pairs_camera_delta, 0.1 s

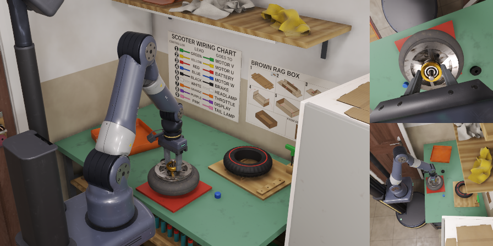R -44 156 1771, 1 89 46, -70 -32 64, 49. Base. Camera 1060, -1 -89 -45

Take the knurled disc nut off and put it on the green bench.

position x=+0 y=-13 z=-7 rotation rx=+0.0 ry=+0.1 rz=+0.1 grip=-10 | base forward=+0 left=+0 turn_left=+0.0
